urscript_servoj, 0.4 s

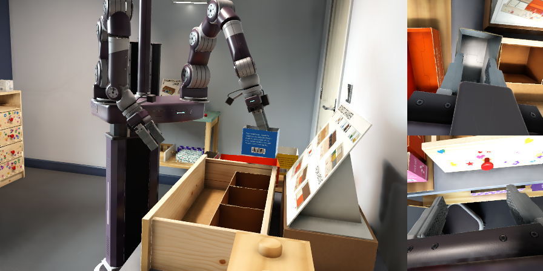R joints 11 -3 57 133 126 44 -8, 296 -109 191, 42 49 -76, 75 -66 0, 94. L joints -4 17 23 105 -39 24 77, 487 212 257, 30 23 -92, 62 -79 0, 37. Torso joints 767. Base. Camera 1433 -692 498, -81 55 -21, 55 83 6
servoj([0.1990, -0.0563, 0.9943, 2.3150, 2.1923, 0.7604, -0.1402]) # right
rq_move(0) # right
servoj([-0.0777, 0.2925, 0.3986, 1.8261, -0.6872, 0.4125, 1.3506]) # left
rq_move(153) # left
set_torso([0.767])
set_base([0.000, 0.000, 0.0000])

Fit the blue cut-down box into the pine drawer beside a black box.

servoj([0.1989, -0.0589, 0.9884, 2.3196, 2.1892, 0.7583, -0.1359]) # right
servoj([-0.1291, 0.2943, 0.3978, 1.8298, -0.7044, 0.4568, 1.4922]) # left
rq_move(146) # left
set_torso([0.766])
set_base([0.000, 0.000, -0.0001])
